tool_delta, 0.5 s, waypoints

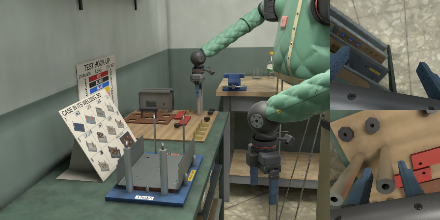R 176 449 2127, 0 100 0, -32 0 -95, 42. L 253 481 963, 0 100 0, 18 0 -98, 110. Base. Camera 583, -1 24 97, 100 4 0

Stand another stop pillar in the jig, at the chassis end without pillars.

R500501500500500500459 L500500500500500500500 B500500500
